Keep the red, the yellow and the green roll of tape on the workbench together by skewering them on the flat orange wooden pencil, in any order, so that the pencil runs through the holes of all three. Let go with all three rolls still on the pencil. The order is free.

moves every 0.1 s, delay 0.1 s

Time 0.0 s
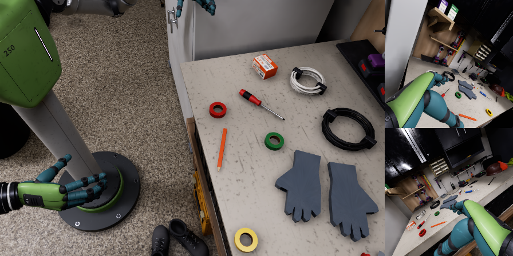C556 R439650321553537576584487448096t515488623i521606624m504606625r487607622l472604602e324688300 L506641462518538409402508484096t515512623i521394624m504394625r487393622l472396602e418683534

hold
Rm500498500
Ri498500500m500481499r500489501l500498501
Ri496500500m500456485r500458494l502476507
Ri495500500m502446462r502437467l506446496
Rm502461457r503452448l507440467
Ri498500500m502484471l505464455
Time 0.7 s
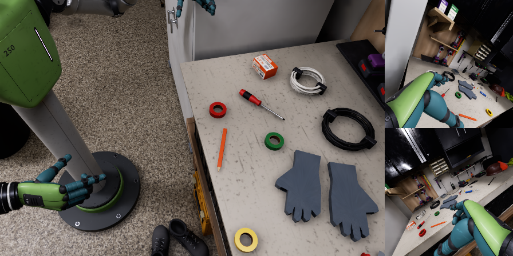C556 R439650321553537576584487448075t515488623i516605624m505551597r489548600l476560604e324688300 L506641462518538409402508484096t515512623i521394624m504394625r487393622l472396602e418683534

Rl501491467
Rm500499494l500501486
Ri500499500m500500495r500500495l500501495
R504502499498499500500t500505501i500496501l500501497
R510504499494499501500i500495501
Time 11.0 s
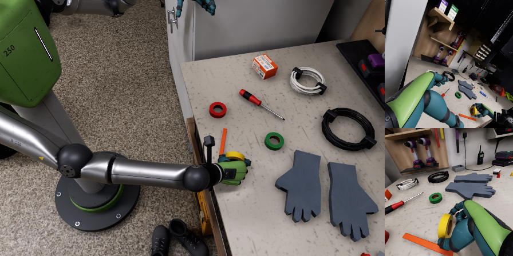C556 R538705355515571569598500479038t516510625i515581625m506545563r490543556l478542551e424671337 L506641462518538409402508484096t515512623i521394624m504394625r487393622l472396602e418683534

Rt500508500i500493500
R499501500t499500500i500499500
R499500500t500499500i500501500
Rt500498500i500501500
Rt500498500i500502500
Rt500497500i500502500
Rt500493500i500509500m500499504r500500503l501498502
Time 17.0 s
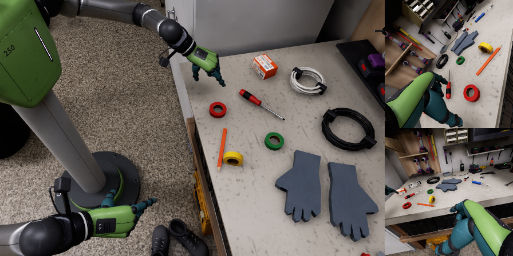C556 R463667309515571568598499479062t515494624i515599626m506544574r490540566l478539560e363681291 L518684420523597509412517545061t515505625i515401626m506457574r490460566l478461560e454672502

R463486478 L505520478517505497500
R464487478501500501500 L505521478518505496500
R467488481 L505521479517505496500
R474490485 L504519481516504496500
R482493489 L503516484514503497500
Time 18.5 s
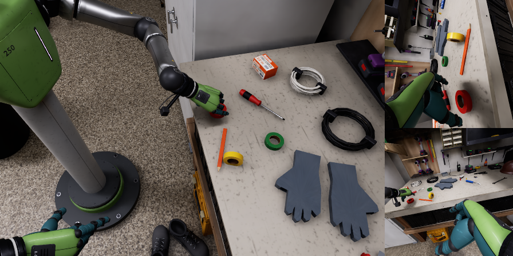C556 R441659296514571569598500479062t515494624i515599626m506544574r490540566l478539560e344676287 L523701405536580548420500560057t515502625i515404626m506457574r490460566l478461560e460672478

L505523509t500501500i500499500e497506508
L506522510t500496501i500504501m500500499r500499499l501500499
L506517509t500499500i500501500m500499500r500499500l501500500
L504513506t500497499i500506499m500500501
L502507503t500499499i500501499m500500501r500500501
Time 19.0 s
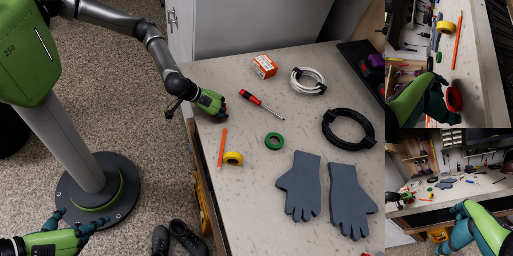C556 R441659296514571569598500479062t515494624i515599626m506544574r490540566l478539560e344676287 L526711410536580548420500560053t515499625i515407626m506456574r490460566l479461559e458674481

Lt500497500i500502500
Lt500498500i500501500
Lt500493500i501507500m500500498r500500499l500500499
Lt500499500i500501500m500500499r500500499l500499500
Lt500495500i500504500r499500500l500500501
Lt500491500i500508500m500500501r500500501l500500501
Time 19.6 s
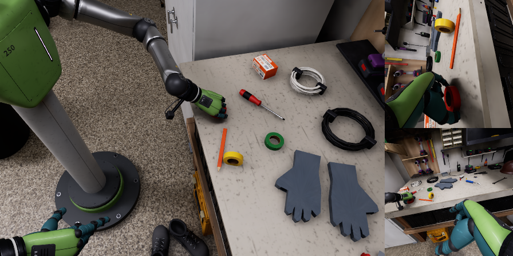C556 R441659296514571569598500479062t515494624i515599626m506544574r490540566l478539560e344676287 L526712410536580548420500560045t515494624i515413626m506456573r490460566l479461559e458675482

Lt500489500i500511500
Lt500495500i500506500
Lm500500499r500500499l500500499
Lt501491499i501509499m500500497r500500497l500500497
Lt501486499i501513499l501500497
Lm500500497r500500497l501499497
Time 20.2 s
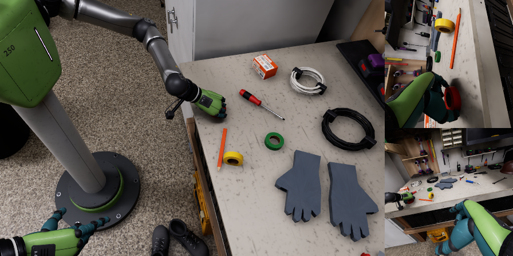C556 R441659296514571569598500479062t515494624i515599626m506544574r490540566l478539560e344676287 L526712410536580548420500560036t515488624i515419626m506456572r490460564l478461558e458675482

Lt500484498i501515498m500500497r500500497l501499497
Lm500500497r500500497
Lm500500497r500500497l500500498
L500498499t501485498m500500497r500500497l500500498
L498489497498500501500
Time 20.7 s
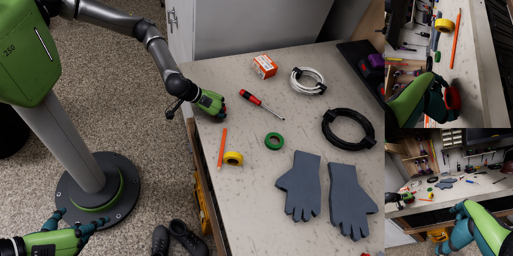C556 R441659296514571569598500479062t515494624i515599626m506544574r490540566l478539560e344676287 L526712410536580548420500560035t515488624i515420625m506456568r490460560l479460554e458675482

L497480494496499502500t501484498m500500497r500499498l500499498
L498478491493498503500
L501481488489497505500
L505487486486496506500m500499498r499499499l500499499
L507493485484496507500
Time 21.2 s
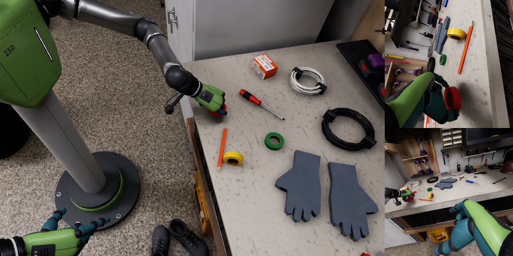C556 R441659296514571569598500479062t515494624i515599626m506544574r490540566l478539560e344676287 L525704406530587539418502558035t515488624i515420625m506456564r490459558l478459552e459673480

L508496485483496507500
L509496486483497507500r500499499e500500495
L509496486483496507500e500500495
L509496486483496507500
L508497485483496508500
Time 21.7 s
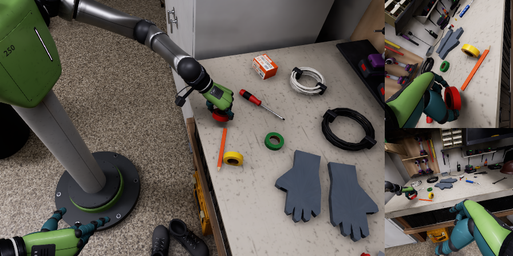C556 R441659296514571569598500479062t515494624i515599626m506544574r490540566l478539560e344676287 L530701396514599509413508549036t515488624i515420625m506455563r490458556l478458551e459674475

L508497485483496508500
L508497486483496507500
L508497486483496507500
L508498486483496507500
L508498485483496507500
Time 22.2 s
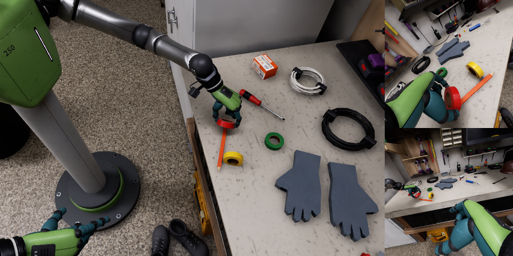C556 R441659296514571569598500479062t515494624i515599626m506544574r490540566l478539560e344676287 L534699387499597477408508539036t515488624i515420625m506455563r490458556l478458551e458676470

L508498485482496507500
L508498485483496507500
L508498485483496507500
L508498485483496507500
L508499486483496507500
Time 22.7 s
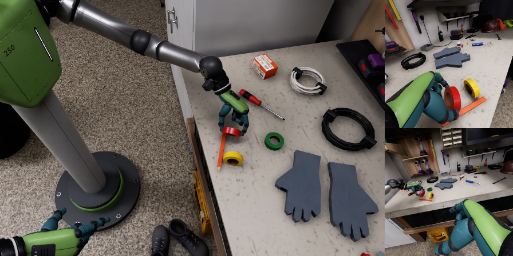C556 R441659296514571569598500479062t515494624i515599626m506544574r490540566l478539560e344676287 L537698378490586450405507530036t515488624i515420625m506455563r490458556l478458551e457678465

L508499486483495507500
L506501486484496507500
L504504487486497506500
L502507490490497504500
L500508493493498503500
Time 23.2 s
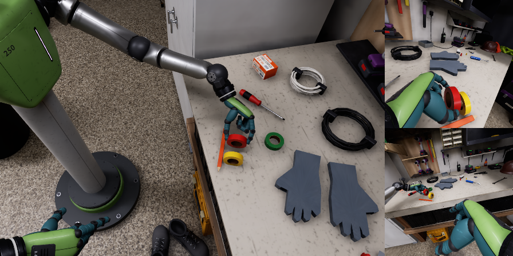C556 R441659296514571569598500479062t515494624i515599626m506544574r490540566l478539560e344676287 L540698369484565426402501522036t515488624i515420625m506455563r490458556l478458551e455679458

L500505497
L500501499499499500500
hold
hold
L499506497499500500500
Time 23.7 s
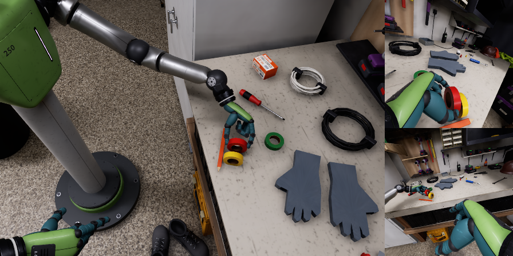C556 R441659296514571569598500479062t515494624i515599626m506544574r490540566l478539560e344676287 L540700367484560421402500520036t515488624i515420625m506455563r490458556l478458551e453681457

L498512495
L498514495499500501500
L499512496
L500510497
L500508497
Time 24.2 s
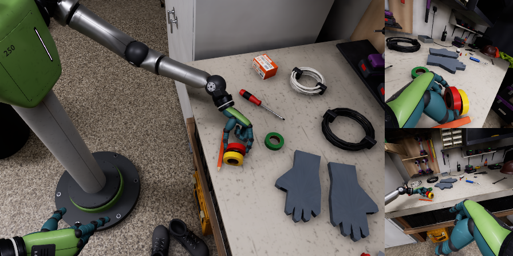C556 R441659296514571569598500479062t515494624i515599626m506544574r490540566l478539560e344676287 L540706365484558420402500520036t515488624i515420625m506455563r490458556l478458551e452682454

hold
L499503500500500500500
hold
hold
L500502500t500492499i501508499
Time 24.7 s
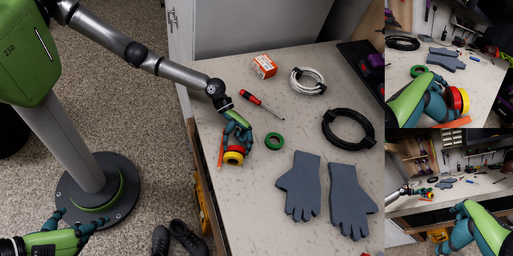C556 R441659296514571569598500479062t515494624i515599626m506544574r490540566l478539560e344676287 L540706364484558420402500519036t516488624i515419625m506455563r490458556l478458551e452682454

L500501500t500501500i500501500
Li500499500
L500500500t500501500i500499500
Lt500502500i500498500
L500499500t500503500i500497500
Lt499508500i500492500m500501504r500500503l501502502
Lt499512500i500488500m500501506r500501504l500501503
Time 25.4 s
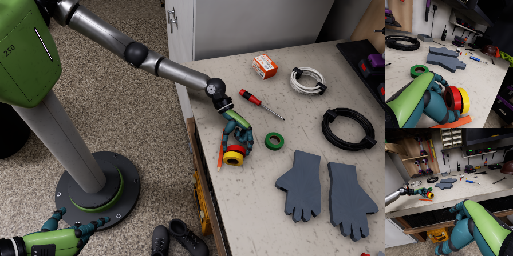C556 R441659296514571569598500479062t515494624i515599626m506544574r490540566l478539560e344676287 L540706364484558420402500520042t516492624i515415625m506455563r490458556l478458551e452682454

Lt499513500i500486500m500500506r500503504l500502505
Lt500509500m500500506r500501505l500501504
Lm500500505r500500504
L500499500t500502500i500499500m500500504r500499503l501500502
L501491504501500499500t500505498i500495498r500500502
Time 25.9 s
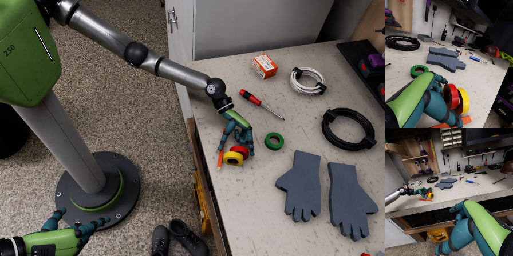C556 R441659296514571569598500479062t515494624i515599626m506544574r490540566l478539560e344676287 L540706364484558420402500520064t515507624i515399625m506456573r490459563l478460557e452682454

L502482508502501498500t500505499m500500501r500500502l500500502
L503477511505503496500e508492513
L504478511507504494500
L506486509510505492500
L507495507512506490500
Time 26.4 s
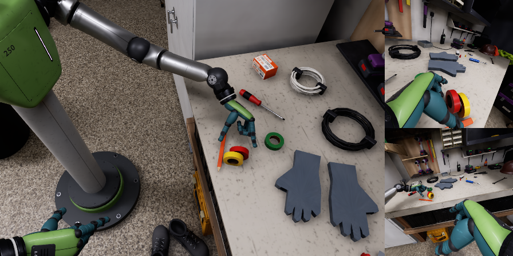C556 R441659296514571569598500479062t515494624i515599626m506544574r490540566l478539560e344676287 L541697369486566426403506524070t515512623i515398625m506456574r490459566l478460559e456677459

L508499506513506489500
L508501506514506489500
L508501505514506490500
L507501505513506490500
L507500505513506489500
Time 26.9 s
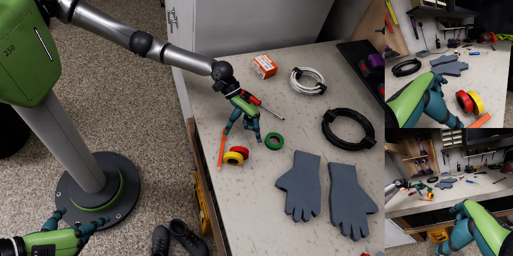C556 R441659296514571569598500479062t515494624i515599626m506544574r490540566l478539560e344676287 L546698373492583445408516537070t515512623i515398625m506456574r490459566l478460559e459672458

L508501506513506489500
L508501505514506489500
L507501504514506489500
L506501505513506489500
L506503506513506490500
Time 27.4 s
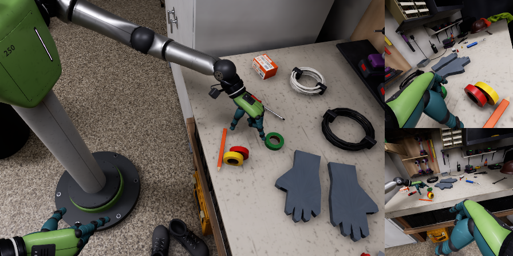C556 R441659296514571569598500479062t515494624i515599626m506544574r490540566l478539560e344676287 L550699377506595468418523552070t515512623i515398625m506456574r490459566l478460559e461666456

L507502506513507489500
L507502505514507489500
L507503505514506490500
L507502505513506489500
L507502505513506489500
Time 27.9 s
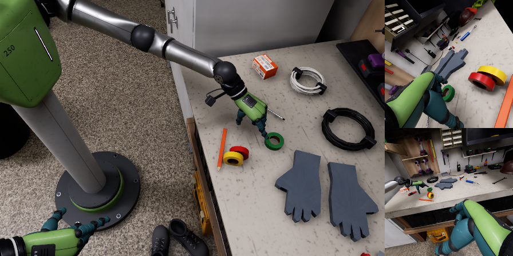C556 R441659296514571569598500479062t515494624i515599626m506544574r490540566l478539560e344676287 L555700381525597493431523569070t515512623i515398625m506456574r490459566l478460559e462663455

L507503506513506489500
L506503505513506489500
L506504507514506490500
L507503506513506490500
L507503505513506489500
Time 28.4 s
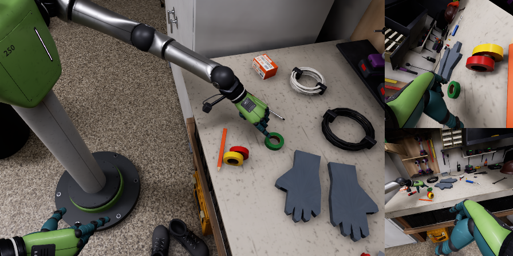C556 R441659296514571569598500479062t515494624i515599626m506544574r490540566l478539560e344676287 L560701385544589513445516582070t515512623i515398625m506456574r490459566l478460559e462662454

L507504506513506489500
L507504507513506489500
L506504506513506490500
L505503505511505491500e501498502
L504502504508504493500
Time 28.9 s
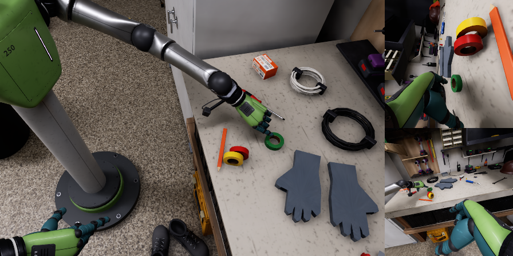C556 R441659296514571569598500479062t515494624i515599626m506544574r490540566l478539560e344676287 L564703389563573526457505590070t515512623i515398625m506456574r490459566l478460559e462662455

L503501503505503496500
L501501501503501498500
hold
L500500500
hold
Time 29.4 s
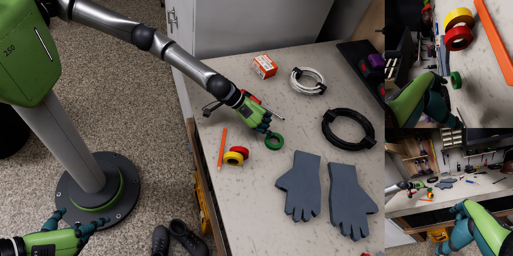C556 R441659296514571569598500479062t515494624i515599626m506544574r490540566l478539560e344676287 L565703390568567529460501592070t515512623i515398625m506456574r490459566l478460559e462662455

hold
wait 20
L503508500
L507515500
L507516499
L505514500
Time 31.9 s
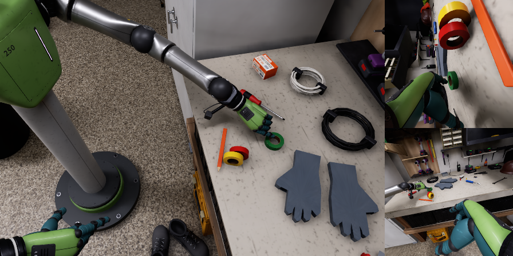C556 R441659296514571569598500479062t515494624i515599626m506544574r490540566l478539560e344676287 L567707390568567529460501592070t515512623i515398625m506456574r490459566l478460559e461662452

L503513501
L500511501
L493506504
L485504509
L480503512i502495498
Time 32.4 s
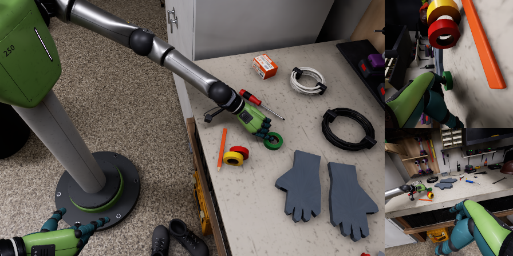C556 R441659296514571569598500479062t515494624i515599626m506544574r490540566l478539560e344676287 L565712391568567529460502592070t515512623i513397624m506456574r490459566l478460559e461666455

L478502511
L480500510i503495498
L483497508
L490490503i502495498
L497483496501501501500t500492501i500501500
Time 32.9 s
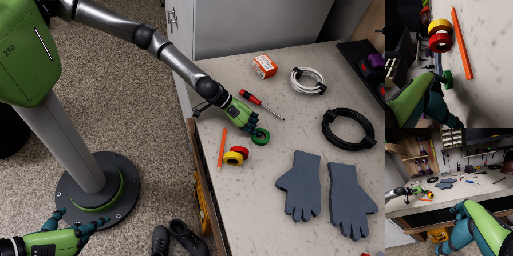C556 R441659296514571569598500479062t515494624i515599626m506544574r490540566l478539560e344676287 L556711396568567529460501592071t515512623i516396624m506456574r490459566l478460559e460672468

L499482488500502502500i499504501
L498486480499502504500t500496501i499504501
L498490473498503506500t500494502i499503501l501500500
L497492469497504507500t500499500i500497499
L497494473498504507500t500497500i500497499
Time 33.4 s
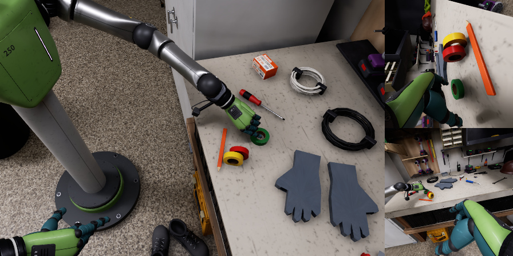C556 R441659296514571569598500479062t515494624i515599626m506544574r490540566l478539560e344676287 L555704386565572525464500593058t515503625i515404627m506456574r490459566l479460559e461667462

L498497482499503505500t500493501i500504501m500500498r500500498l500500499
L500498491t500502500i500500499m500500501r500501500l500501500
L500500497m500500501
Li500498499r500500501l500500501
hold
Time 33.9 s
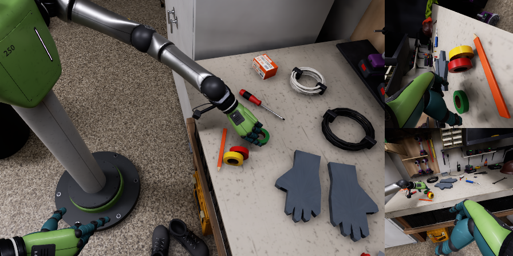C556 R441659296514571569598500479062t515494624i515599626m506544574r490540566l478539560e344676287 L554702379561576521467500594058t515504625i515406627m506456574r490460566l479461559e462663454

L501501501t500499500i500495499
L505508501t500496500i500497499
L510515502i500498499
L513518502
L512517501t500497499i500504499
L510513502i500509499
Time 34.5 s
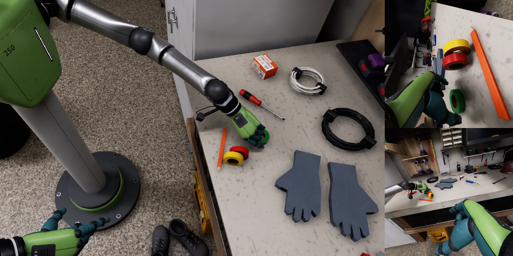C556 R441659296514571569598500479062t515494624i515599626m506544574r490540566l478539560e344676287 L558708379561576521467500594055t515500625i515403626m506456574r490460566l478461560e461662449

L508510502t500496500i500504500
L505506502t500496500i500504500
Lt500493500i500504500m500500499
Lt500498500i500501500m500501500
Lt500497500i500502500m500501500
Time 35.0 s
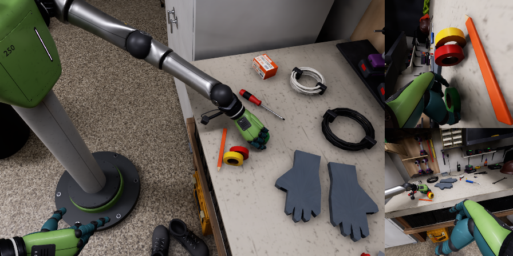C556 R441659296514571569598500479062t515494624i515599626m506544574r490540566l478539560e344676287 L562712380561576521467500594043t515493624i515413625m506456574r490460566l478461560e459660443

Lt500492500i500508500m500500499r500500498l500500499
Lt500495500i500505500m500499500r500500501l501500500
Lt500492500i500507500r500500501
Lt500499500i500503500r500500501
Lt500493499i500508499m500500498r500500498l500500498
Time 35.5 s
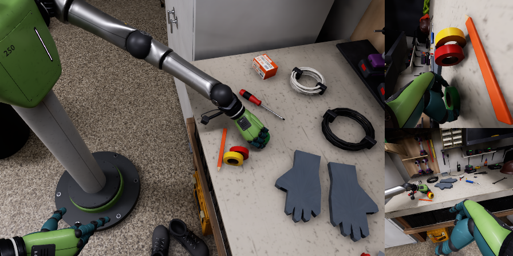C556 R441659296514571569598500479062t515494624i515599626m506544574r490540566l478539560e344676287 L562712380561576521467500594036t515488624i515418626m506456574r490460566l479461560e459660443

Lt501488499i501513499m500500497r500500497
Lt501486499i501514499m500500497r500500497l500500497
Lt501484498i501515498m500500497r500500497
Li501515498m500500497r500500497l501499498
Lm500500497r500500497l501499498
Lm500500497r500500497l500499498
hold
L500498499m500500497r500499497l500500498
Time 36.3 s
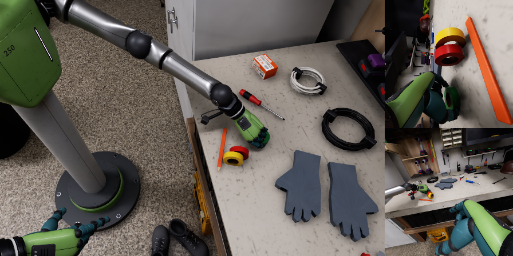C556 R441659296514571569598500479062t515494624i515599626m506544574r490540566l478539560e344676287 L562712380561576521467500594034t515487624i515420625m506456567r490460559l479460554e459660443

L497490499498499501500
L494481498497498503500m500500497l500499498
L492479499495497505500
L492480497492495507500m500499498r499499499l500499499e505495513
L494487498490493509500
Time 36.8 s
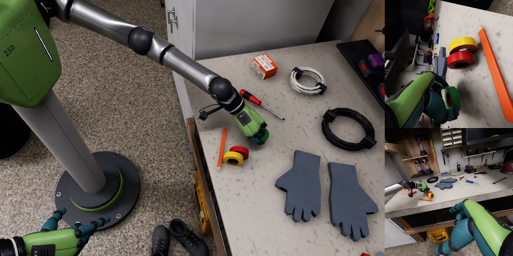C556 R441659296514571569598500479062t515494624i515599626m506544574r490540566l478539560e344676287 L559705379556581519463504593034t515487624i515420625m506456563r490459557l478459552e461660448

L495493499488492510500
L495496499488492511500t500485498r500498499
L495497499488492511500
L495497499487492511500
L495497500487492510500
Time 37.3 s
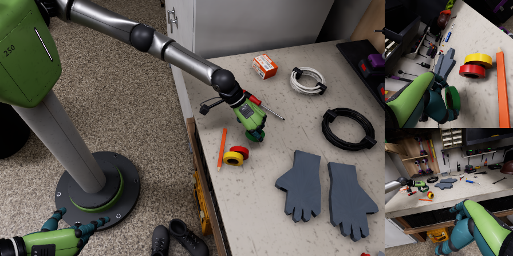C556 R441659296514571569598500479062t515494624i515599626m506544574r490540566l478539560e344676287 L555702378535594504446516583034t515487624i515420625m506455562r490457556l478458551e462660451

L496497500488492510500
L495497500488492511500
L495497499488492511500
L495498500488492511500
L495498500487493511500
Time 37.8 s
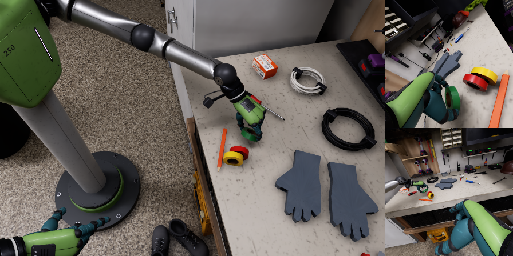C556 R441659296514571569598500479062t515494624i515599626m506544574r490540566l478539560e344676287 L551701377515598486430521569034t515487624i515420625m506455562r490457556l478458551e462662454

L495497500488493510500
L495498500488492510500
L495498500488492510500
L495498500488492511500
L495498500488492511500
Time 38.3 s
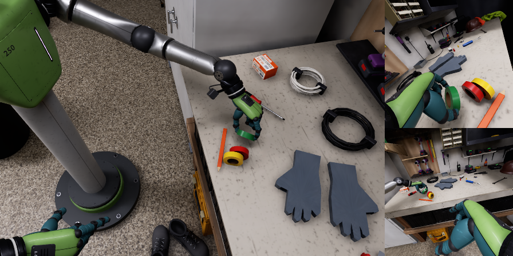C556 R441659296514571569598500479062t515494624i515599626m506544574r490540566l478539560e344676287 L548699376500594465417520553034t515487624i515420625m506455562r490457556l478458551e461667457

L495499500487492511500
L495499501487492511500
L494498500488492510500e497510510
L494499500488492510500
L494499500487492511500
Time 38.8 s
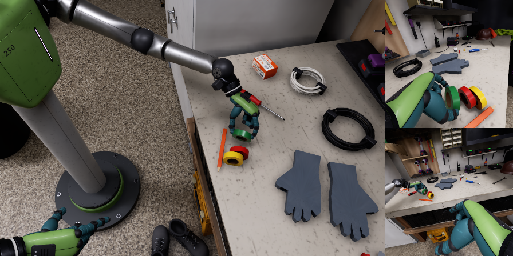C556 R441659296514571569598500479062t515494624i515599626m506544574r490540566l478539560e344676287 L544698376489581443407512535034t515487624i515420625m506455562r490457556l478458551e459672462

L494500500488493511500
L495502498489493509500
L496505497490494508500
L497507495493495507500
L498507495495497504500
